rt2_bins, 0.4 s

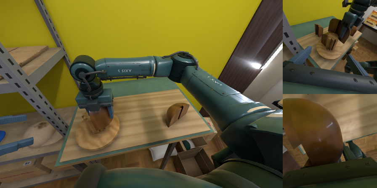R 413 14 174, -2 0 -100, -26 -96 0, 61. L 402 236 229, 37 -78 -50, -90 -43 0, 110. Base. Head -22 40. Camera 108 -32 516, 70 -29 -65, -38 -93 0

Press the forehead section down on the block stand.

0 128 128 88 128 128 128 134 128 128 128 128 128 128 0 128 128 128 128 128
